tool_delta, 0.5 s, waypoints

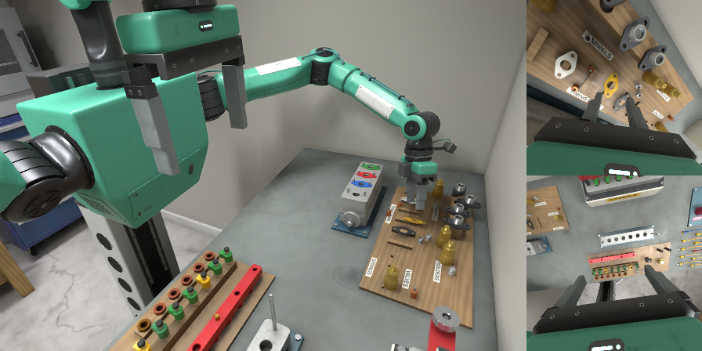R -72 117 299, 0 100 0, -49 0 -87, 110. L 375 510 676, -1 97 -23, 0 -23 -97, 45. Base. Camera 592, -5 50 87, 100 9 0

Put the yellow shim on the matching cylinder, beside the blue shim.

R500500500 L508491555497502497500 B500500500
